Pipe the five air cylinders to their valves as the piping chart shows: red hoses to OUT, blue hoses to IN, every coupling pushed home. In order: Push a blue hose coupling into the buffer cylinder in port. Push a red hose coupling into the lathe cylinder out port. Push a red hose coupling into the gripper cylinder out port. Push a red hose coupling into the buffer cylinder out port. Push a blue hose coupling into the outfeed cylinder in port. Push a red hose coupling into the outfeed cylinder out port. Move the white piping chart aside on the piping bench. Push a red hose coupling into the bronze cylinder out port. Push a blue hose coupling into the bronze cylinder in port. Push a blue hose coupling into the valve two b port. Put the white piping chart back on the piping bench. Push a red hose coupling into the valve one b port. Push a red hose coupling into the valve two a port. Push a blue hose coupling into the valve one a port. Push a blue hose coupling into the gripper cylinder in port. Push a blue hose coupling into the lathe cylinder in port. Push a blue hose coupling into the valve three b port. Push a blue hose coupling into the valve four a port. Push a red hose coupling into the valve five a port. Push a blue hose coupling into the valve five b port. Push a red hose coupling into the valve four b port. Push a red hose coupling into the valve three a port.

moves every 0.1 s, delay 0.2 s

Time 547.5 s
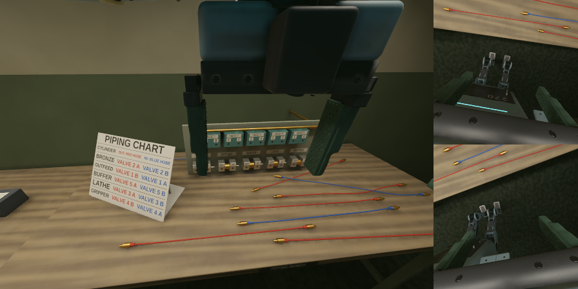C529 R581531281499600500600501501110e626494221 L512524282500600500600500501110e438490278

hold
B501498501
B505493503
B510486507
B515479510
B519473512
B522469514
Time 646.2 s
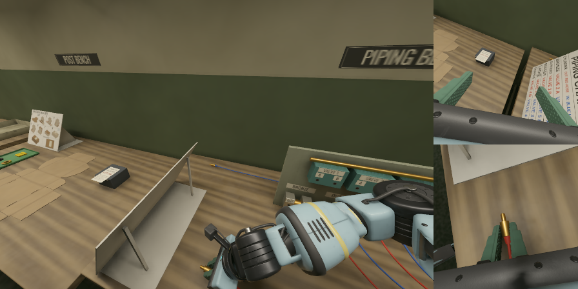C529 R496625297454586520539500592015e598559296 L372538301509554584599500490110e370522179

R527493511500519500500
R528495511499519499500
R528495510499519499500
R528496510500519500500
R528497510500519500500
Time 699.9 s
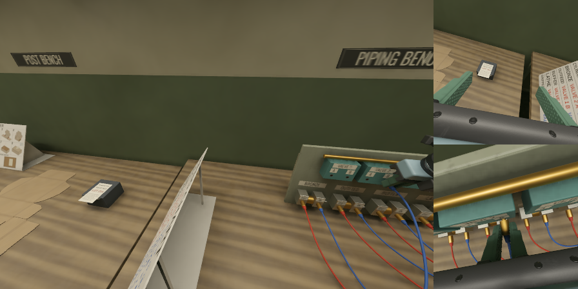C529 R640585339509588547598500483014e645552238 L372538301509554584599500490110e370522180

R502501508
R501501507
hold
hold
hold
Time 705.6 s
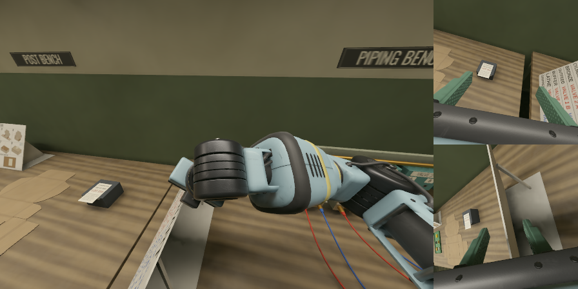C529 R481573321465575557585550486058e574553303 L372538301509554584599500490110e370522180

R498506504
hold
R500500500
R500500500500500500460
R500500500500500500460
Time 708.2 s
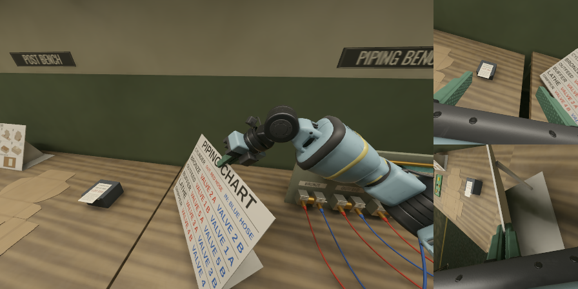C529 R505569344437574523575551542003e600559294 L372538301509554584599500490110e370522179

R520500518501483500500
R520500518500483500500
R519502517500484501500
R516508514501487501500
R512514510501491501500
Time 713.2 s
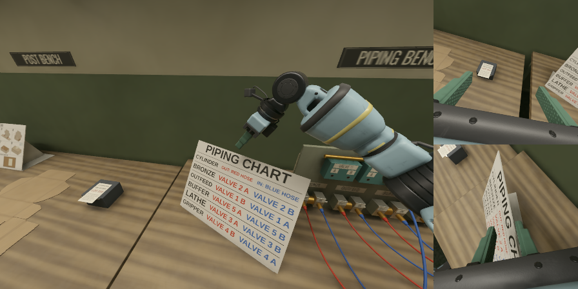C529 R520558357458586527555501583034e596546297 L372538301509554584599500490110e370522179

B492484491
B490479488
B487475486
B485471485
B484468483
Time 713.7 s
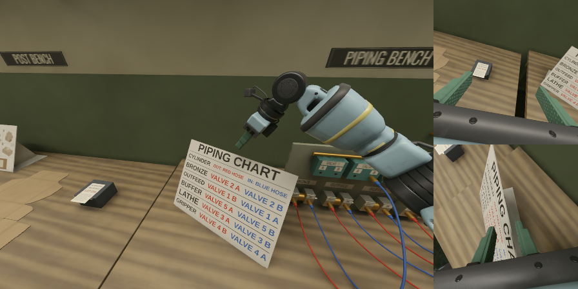C529 R520558357458586527555501583034e598546295 L372538301509554584599500490110e371522179

B483466482
B483465481
B482465481
B483466481
B484468482
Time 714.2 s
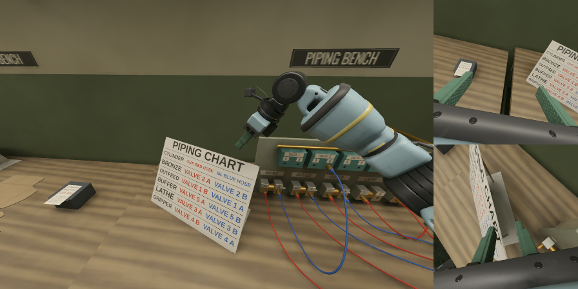C529 R520558357457586527555501583034e598546295 L372538301509554584599500490110e371522179

B485470484
B487473486
B489478488
B492483491
B494489494
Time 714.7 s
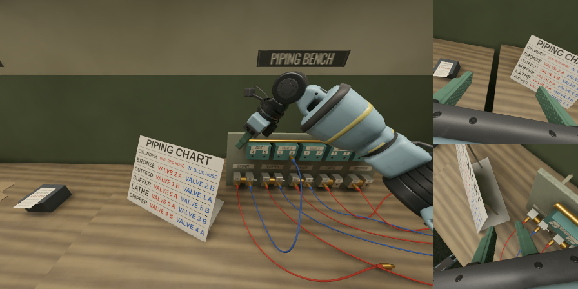C529 R520558357457586527555501583034e597546296 L372538301508554584599500490110e370522180

B497495497
hold
hold
hold
hold
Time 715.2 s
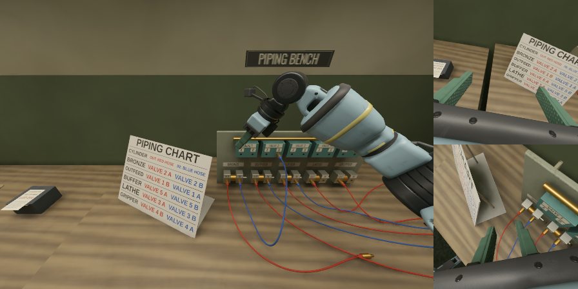C529 R520558357457586527555501583034e596546297 L372538301508554584599500490110e370522180

hold
hold
hold
R507503497500504500500
R517506494500509500500
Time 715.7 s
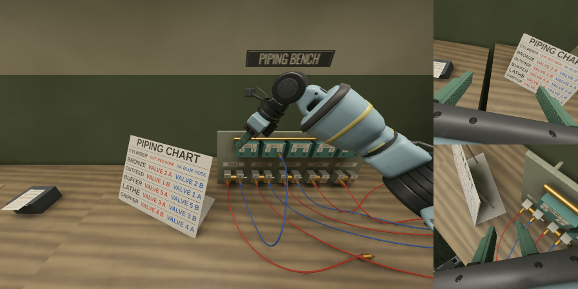C529 R520558357458586527555501583034e596546297 L372538301509554584599500490110e370522180

R527510491500513500500
R534512488500517500500
R536513487500519500500
R536513487500519499500
R537513486499518499500
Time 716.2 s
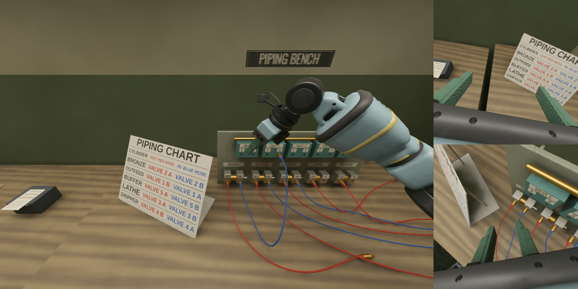C529 R533563353465586536573501569034e610550289 L372538301509554584599500490110e370522179

R537514486499518500500e528503477
R537513487500518500500
R537513486500519500500
R537513486499519499500
R537513486499518499500
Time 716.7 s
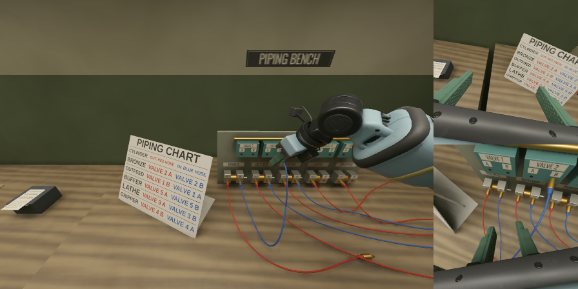C529 R553570346479586547592501539034e625552277 L372538301509554584599500490110e370522179

R537514486500518500500
R537514485500519500500
R537513485500519499500
R537513486500519499500
R537513485499518500500
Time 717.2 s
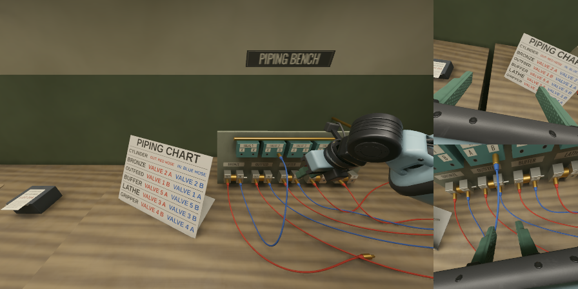C529 R573578338497586551600501504034e635554264 L372538301509554584599500490110e370522179

R537513485499518500500e513497475
R537513485500519500500
R537513484500519500500
R537513484500519499500
R537513484500519499500
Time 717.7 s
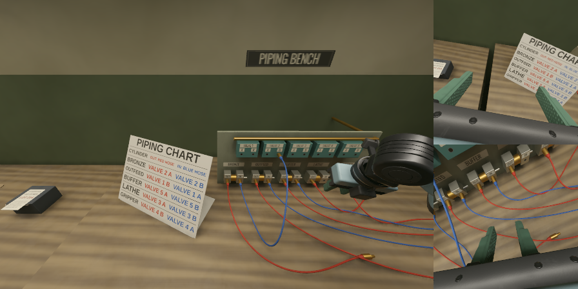C529 R594585329515586548595501469034e642554249 L372538301509554584599500490110e370522179

R537514484499518500500
R537513484499518500500
R536513484500519500500
R536513483500519499500
R536513483500519499500
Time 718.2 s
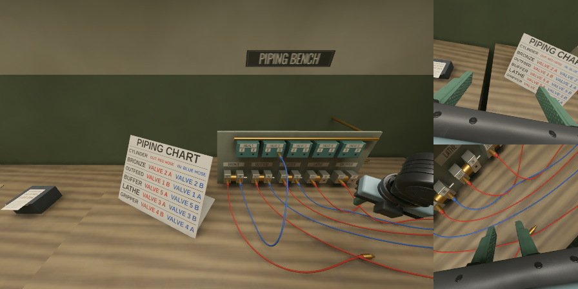C529 R614592321531587540578501438034e645552237 L372538301509554584599500490110e370522179

R537513483500519500500
R537513483500518500500
R536513483500518500500
R535513484500519500500
R535513483499519500500
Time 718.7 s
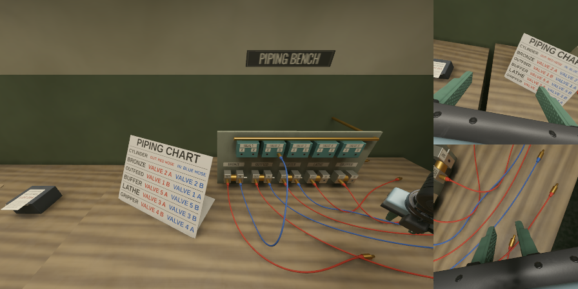C529 R635600312543586526552501414034e647550227 L372538301509554584599500490110e370522179

R535513483499519500500
R536513483500519500500
R535513483500518499500
R535513482500518499500
R535514483500519500500
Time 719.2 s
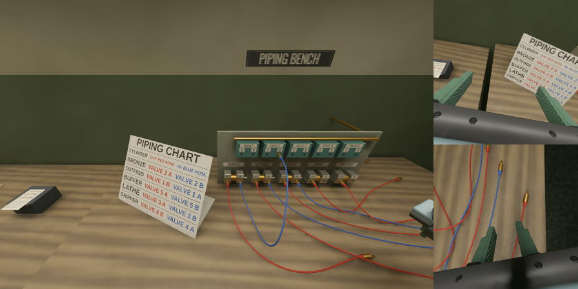C529 R654607302549587509518500402034e647549223 L372538301509554584599500490110e370522179

R534517483500518500500
R529523486500516500500
R522528488500512500500
R512528494500507500500
R504524498
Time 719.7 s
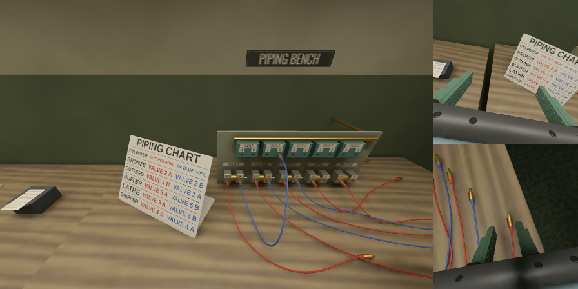C529 R672618294549587492485500401034e647549223 L372538301509554584599500490110e370522179

R500514500
hold
R500500500
hold
R500502500500500500496
R498510501500498500500
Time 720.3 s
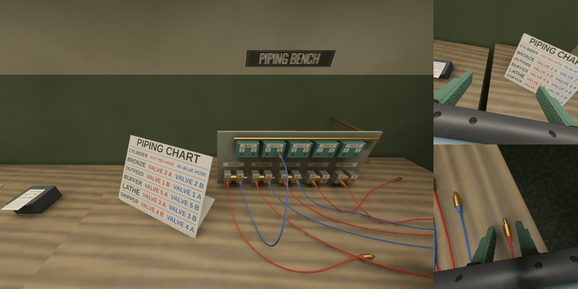C529 R674626293549587491481500402034e647551225 L372538301509554584599500490110e370522179

R497519501500496500500
R499521501
R500518501
R499512500500499500500
R499506500
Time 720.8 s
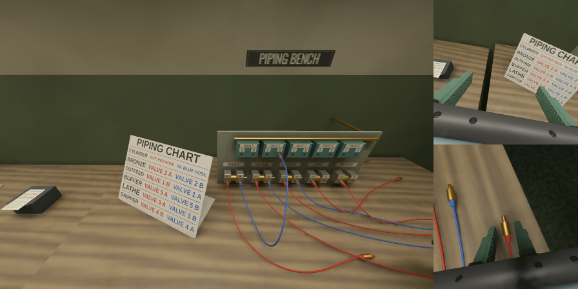C529 R673633293549587492485500401030e647553227 L372538301509554584599500490110e370522179

hold
hold
R501500500500500500470
hold
R500500500
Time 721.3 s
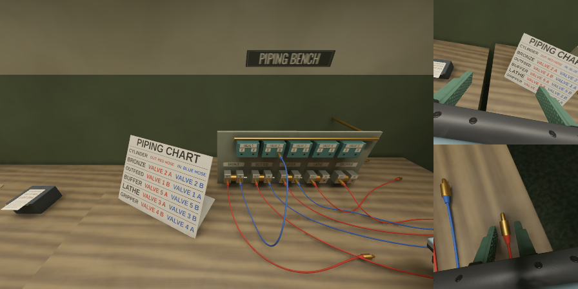C529 R673636293549587493486500401029e647554228 L372538301509554584599500490110e370522179

hold
hold
hold
R500488500
R498476501
